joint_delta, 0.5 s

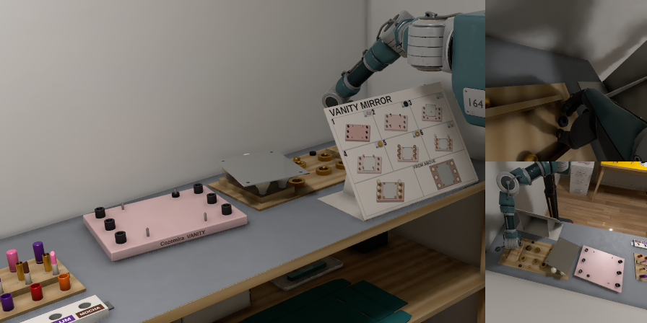R joints 93 132 -140 60 98 -81 155, -220 -612 23, 0 0 -100, -67 74 0, 32, tips 14 24 125, 24 71 125, 6 70 125, -10 40 66, -21 39 60. Torso joints 748. Base. Camera 1158 714 677, -53 -78 -32, -81 58 -7

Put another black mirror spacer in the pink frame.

R504499497496500499498475t501508499i500493500m500490500r500499500l500500500 B500500500
